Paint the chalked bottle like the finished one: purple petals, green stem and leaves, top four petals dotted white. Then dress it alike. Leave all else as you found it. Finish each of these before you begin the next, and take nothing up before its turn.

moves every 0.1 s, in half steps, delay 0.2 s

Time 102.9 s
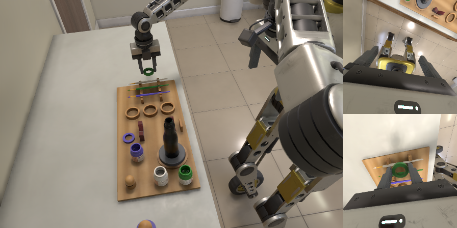C548 R467667460500600500598500520043e526590495 L548603363500600500472500596110e539559293

R522466399500484500500e469494477
R523466400500484500500e465496471
R523464400500484500500e463500467
R523466400498486499500
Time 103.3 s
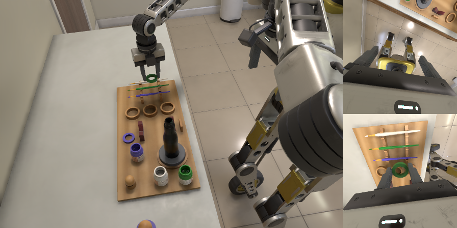C548 R473658435500600500594500533043e520590490 L548602363500600500472500596110e539560293

R522466401498486499500
R523464400500484500500
R523466400500484500500
R523466400500486500500
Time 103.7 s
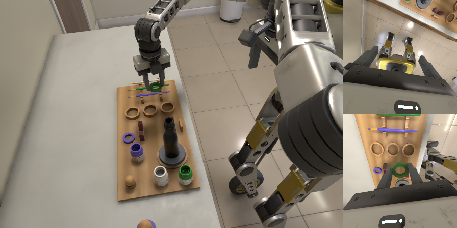C548 R479650413500600500590500544043e511590480 L548602364500600500472500596110e539560293

R522466401500486500500
R522464401500484500500e460486420
R523464400498484499500
R524466403498486499500
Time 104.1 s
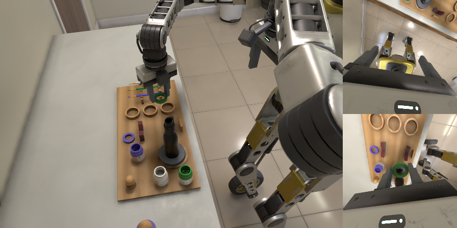C548 R483643393500600500585500552043e501589463 L548602364500600500472500596110e539559293

R522472411500486500500
R514492436500490500500
R507514464
R503516487497498500500
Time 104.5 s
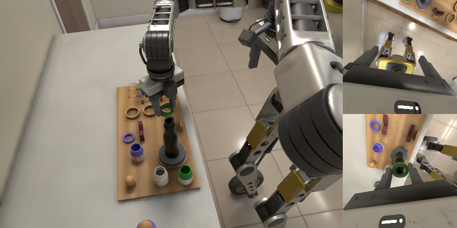C548 R488639374500600500580499561043e497588446 L548603363500600500472500596110e539559293

hold
R500500500
hold
hold
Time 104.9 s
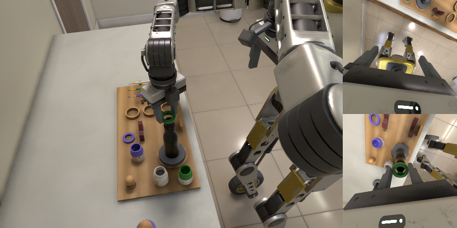C548 R488640373500600499579500561043e496589445 L548602364500600500472500596110e539559293

hold
hold
R501506498
R501514498
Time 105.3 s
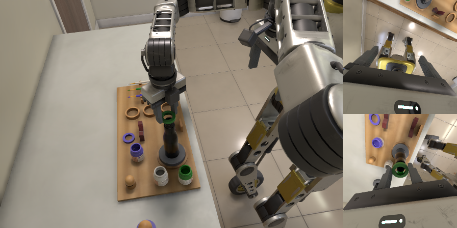C548 R488640373500600499579500561043e496589445 L548602364500600500472500596110e539559293

R501518498
R501518498498502499500
R500522500
R499522502500500500500
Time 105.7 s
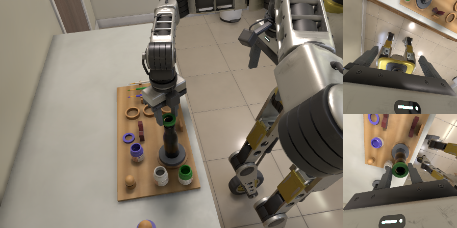C548 R488644373501600499580500561043e497591445 L548602363500600500472500596110e539559293

R499514502
R500504500500500500515
hold
hold
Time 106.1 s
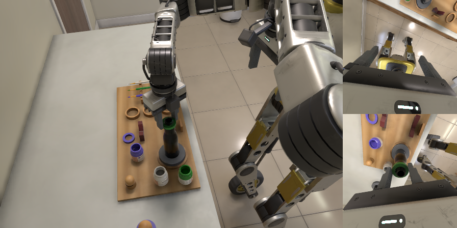C548 R488647373501600499579500561058e497592445 L548602364500600500472500596110e539559293

hold
hold
hold
R498480499
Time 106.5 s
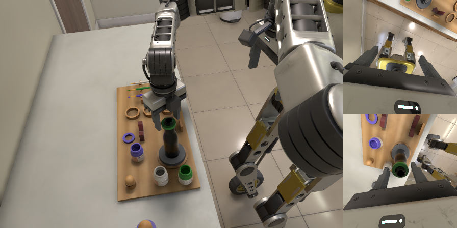C548 R488647373501600499579500561058e497592445 L548602364500600500472500596110e539559293

R493464502500498500497
R469478516500488500500
R444506529500478500500
R431536536500474500500
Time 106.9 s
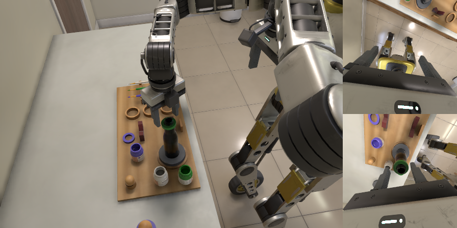C548 R485642374501600499577500564055e497590446 L548602363500600500472500596110e539559293

R428556536502470501500
R427564538502470501500e503514505
R427564538502470501500
R427562538499470502500
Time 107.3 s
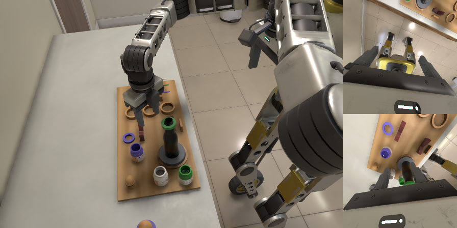C548 R467654383501600500560500580055e498593448 L548602363500600500472500596110e539559293

R428564536499470502500
R436570533500474503500
R448574525502478501500
R469564516502486501500
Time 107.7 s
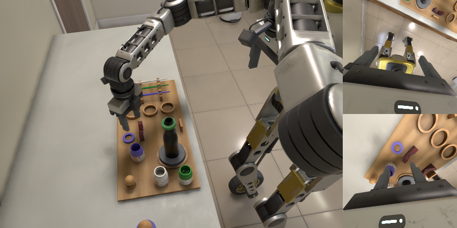C548 R453669391501600500542500591055e498598445 L548603364500600500472500596110e539559293

R488548505
R498526499
R500508497
hold
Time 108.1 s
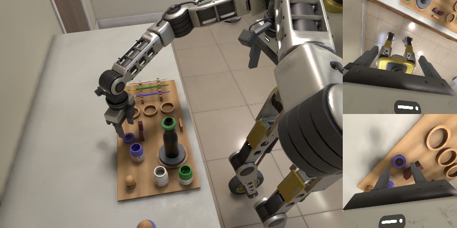C548 R450678392500600500538500593055e499603441 L548602364500600500472500596110e539559293

hold
hold
R500512500
R499524502
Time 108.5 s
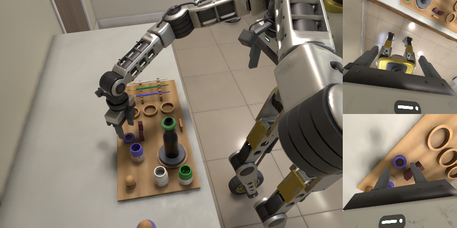C548 R450678392500600500538500593055e499603441 L548602364500600500472500596110e539559293

R500536500
R500542500
R502538501
R500528500
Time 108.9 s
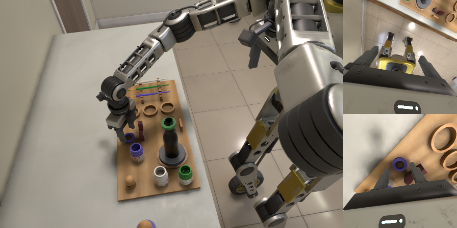C548 R450685392500600500538500592055e500607438 L548602364500600500472500596110e539559293

R500514500
hold
hold
hold
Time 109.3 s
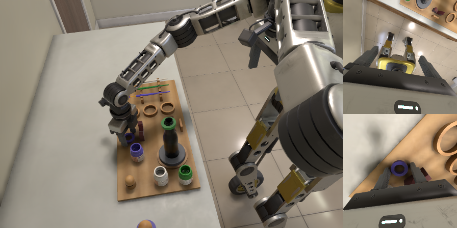C548 R450689392500600500538500593055e501609436 L548602364500600500472500596110e539559293

R500500500500500500460
R500500500500500500460
R500500500500500500460
R500500500500500500490
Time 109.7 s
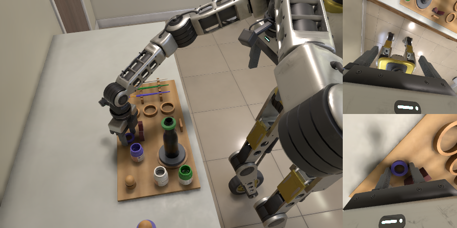C548 R450689392500600500538500593042e501609436 L548602364500600500472500596110e539559293

R500500500500500500490
R500500500500500500490
hold
hold
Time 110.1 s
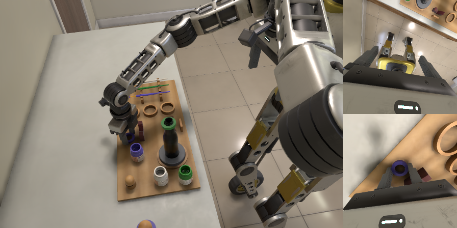C548 R450689392500600500538500593042e501609436 L548602364500600500472500596110e539559293

hold
hold
R500478500
R500452500e489472522
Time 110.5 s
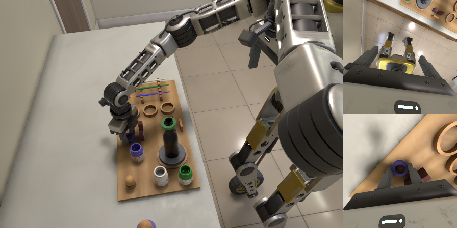C548 R450689392500600500538500593042e501609436 L548603364500600500472500596110e539559293

R503424500e486460530
R508406496500498500500e486454533
R523398488500490500500e491450536
R538402479501484498500
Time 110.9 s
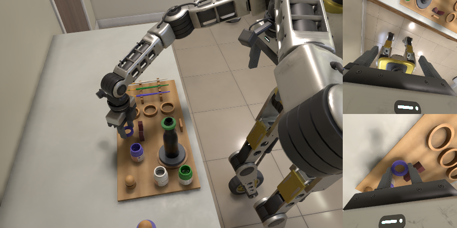C548 R451671392499600500536500593042e499601443 L548602364500600500472500596110e539559293

R546406476501482498500
R550408474500482497500
R554410472498480499500
R558416468500478500500
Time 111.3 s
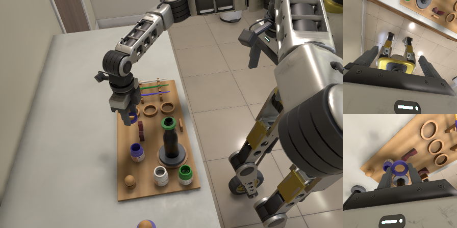C548 R462650386500600500523500597042e497591448 L548603364500600500472500596110e539559293

R570432462501472498500e495464493
R581452456501468498500
R586476452500466500500
R582494454498468499500
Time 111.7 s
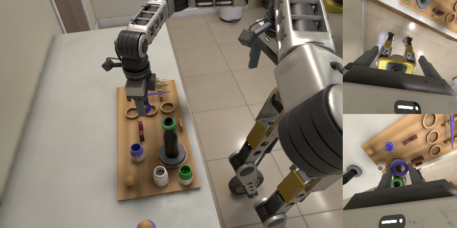C548 R476637379499600501505499600042e496584448 L548603363500600500472500596110e539560293

R560514469500478497500
R531528484501488498500
R511522493
hold
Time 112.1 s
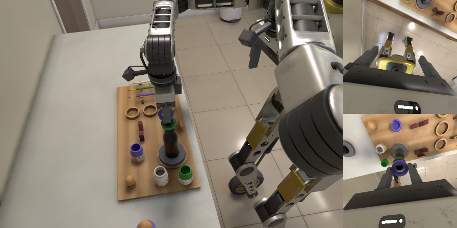C548 R489640372500600501486499599042e496586443 L548602364500600500472500596110e539560293

hold
hold
hold
hold
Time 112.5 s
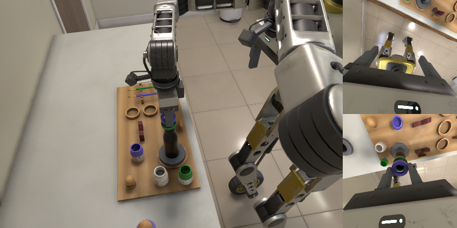C548 R489640372500600501487499599042e496586443 L548602364500600500472500596110e539560293

hold
R500504500
R499510502
R500512503
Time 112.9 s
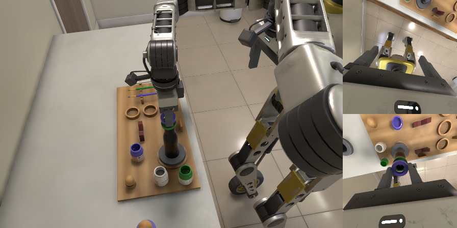C548 R489640372500600501487499599042e496587443 L548602364500600500472500596110e539560293

R499512502499502502500
R500514500
R500514500500500500500
hold
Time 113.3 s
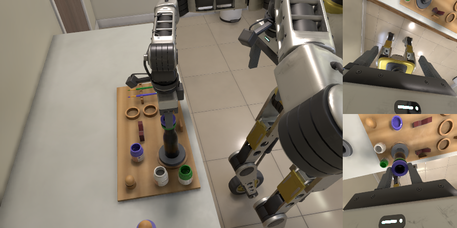C548 R489644372499600500488500599042e496588444 L548602364500600500472500596110e539560293

R501502498500500500516
hold
R500500500
hold
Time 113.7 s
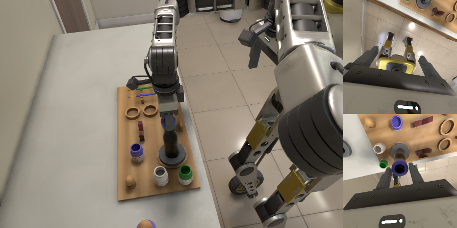C548 R489644372499600500488500599058e496589443 L548602364500600500472500596110e539560293

hold
hold
R498478499
R491458495499502502488
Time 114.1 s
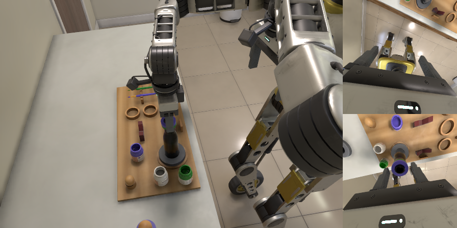C548 R489644372499600500487500599058e496589443 L548602364500600500472500596110e539560293

R468454476499500507500
R443462456498500514500
R425488440497500519500
R420520436497498519500e501498436
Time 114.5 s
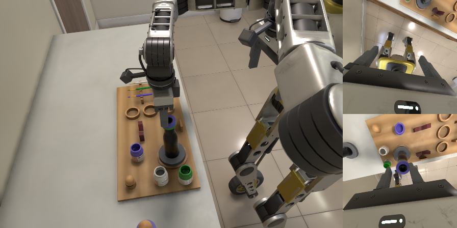C548 R480635365492600499488500599046e496584438 L548603364500600500472500596110e539560293

R428552443499498517500
R437574453497500516500
R445586460498500514500
R449590461497498513500
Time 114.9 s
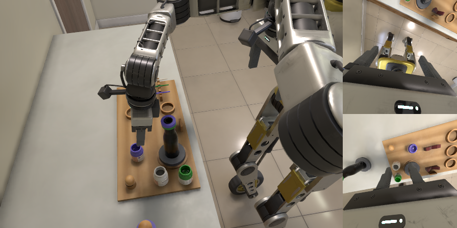C548 R466645354482598498487500599046e496587425 L548603364500600500472500596110e538559293

R457594464498498512500
R465594473498500512500
R480578483
R492558494
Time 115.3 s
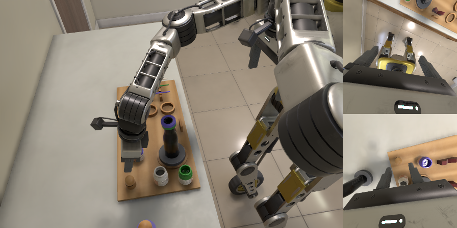C548 R457664347474596497487499599046e501597413 L548602363500600500472500596110e538559293

R498532499
hold
hold
hold
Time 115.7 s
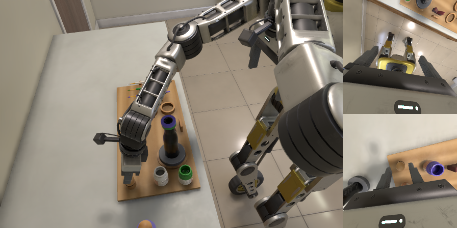C548 R456672346473596497487500599046e503601410 L548602364500600500472500596110e538559293

R499512502
R499524502
R501536498
R501542498
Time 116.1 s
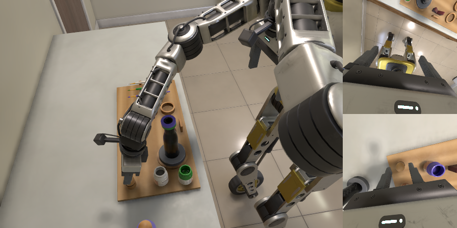C548 R455675346473596497487500599046e504602409 L548602364500600500472500596110e538559293

R501538498
R500528500
R500514500
hold
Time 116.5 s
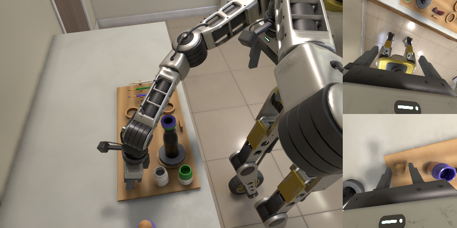C548 R456683346473596497487500599046e507606406 L548602364500600500472500596110e538559293

hold
R500500500500500500460
R500500500500500500460
R500500500500500500471
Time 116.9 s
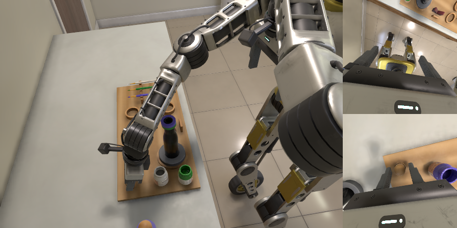C548 R456683346472596497487500599029e507607406 L548602364500600500472500596110e538559293

hold
hold
hold
R497480500
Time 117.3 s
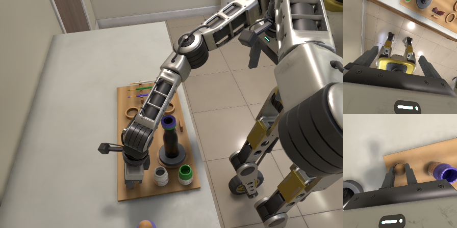C548 R456683346472596497487500599028e507607406 L548602364500600500472500596110e538559293

R499454502e478472521
R502424504e467456530
R508406506500498500500
R520400514500492500500
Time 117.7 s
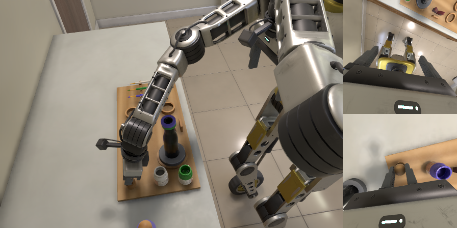C548 R456674346472596497487500599028e503601410 L548603363500600500472500596110e539560293

R532402524501486498500
R538404529501482498500
R543408533501480498500
R547410534500478497500e489452564
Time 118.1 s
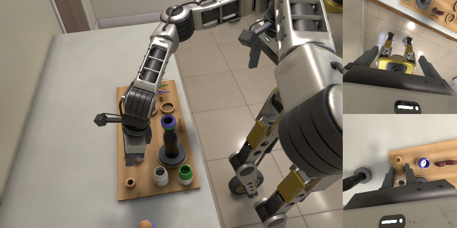C548 R462652351472596494478500597028e497591423 L548602364500600500472500596110e539559293

R549416538501476498500e493450562
R559432544501472498500
R570452553501468498500
R573474556500466500500
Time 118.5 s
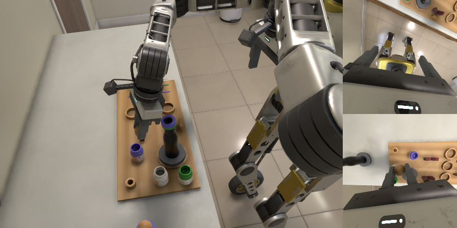C548 R473634360474596489460499592028e495581437 L548603363500600500472500596110e539560293

R570496553501466498500
R550518537500476497500
R529528519500488497500
R512522507
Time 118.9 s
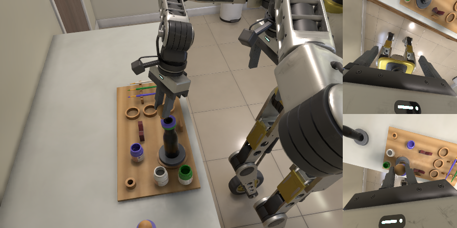C548 R488633371478596483440500580028e497581451 L548602364500600500472500596110e539559293

hold
hold
hold
hold
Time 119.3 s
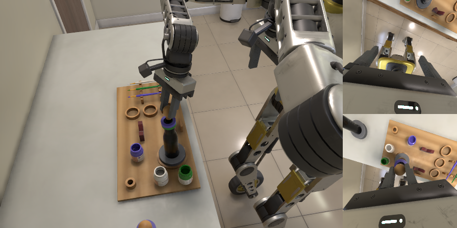C548 R489634371478596483439500579028e497582453 L548602364500600500472500596110e539559293

hold
hold
R498504499
R497508500
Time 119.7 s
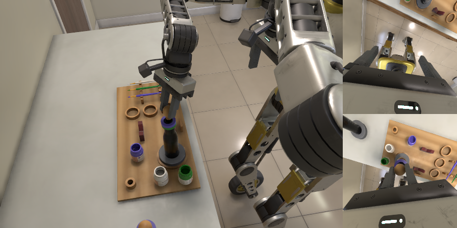C548 R489635371478596483439500579028e497582453 L548602364500600500472500596110e539559293

R497510500
R500510500
R500508500
R500508500
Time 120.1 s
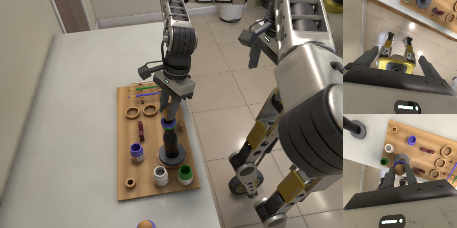C548 R488637371478596483439500579028e497583453 L548602364500600500472500596110e539559293

R500506500500502500500
hold
hold
hold
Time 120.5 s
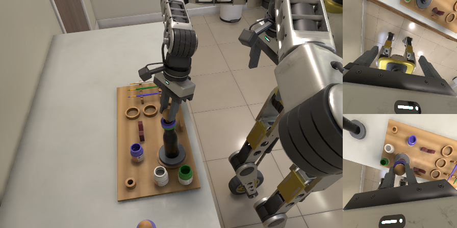C548 R488637371478596483440500580028e497583452 L548602364500600500472500596110e539559293

hold
R500510500
R497516500
R497520500
